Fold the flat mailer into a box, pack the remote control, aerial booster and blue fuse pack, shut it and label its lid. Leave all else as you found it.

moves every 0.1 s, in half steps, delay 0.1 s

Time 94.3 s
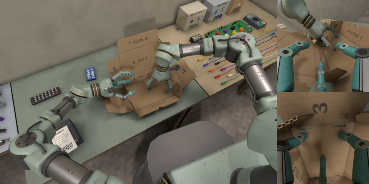C558 R529684378500600499483499401088t500448647i545526647m454526647e597607369 L491660364592518535531523408074t500546646i540477647m467475646e421624279

Lm490505501
Ri507502501 Lm489504501
Ri507503501 Lm487504500
Lm486504500
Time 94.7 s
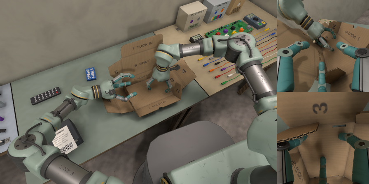C558 R529684378500600499483499401088t500448647i545526647m454526647e596607369 L492660363592518535531523408073t500546646i540477647m466477647e421624279

R508512498t500497500i510505500m502500500 Lm485504500
R508500498i511505500m501501500 Lm484504499
R508486498 Lm483504499
R507470496i510505500m501501500 Lm482503499
R503448497504504499500t500509500i493496500m508495500 Lm482503499
R503430497502514500500t500512500i491496500m510493500 Lm481502499
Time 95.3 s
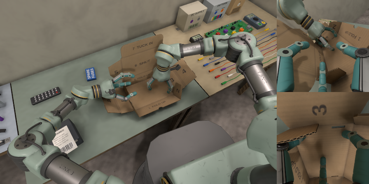C558 R530683378500600499484499401097t500445647i555531647m455527647e597605369 L492660363592518535531523408074t500546646i540477647m464479647e421624279

R503420493502524500500t500512500i490495500m510493500 Lm481501499
R505418493500532502500t500511500i490495500m510494500 Lm480501499
R506422490500536502500t500511500i490495500m510494500
R514434489501538504500t500512500i490494500m510494500 Lm480501499
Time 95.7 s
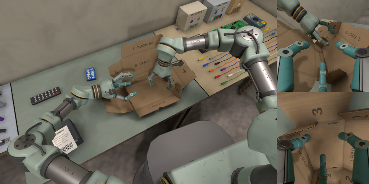C558 R530672378500600500474501403072t500459647i544525647m465520647e598599369 L492660363592518535531523408075t500546646i540477647m463478647e421624279

R521450483501538506500t500512500i489494500m510494500 Lm480501498
R530466479504538507500t500506500i489494500m504497500 Lm480501498
R539478475505540511500t500506500i489494500m504497500 Lm479500498
R547484471507544513500t500501500m501500500
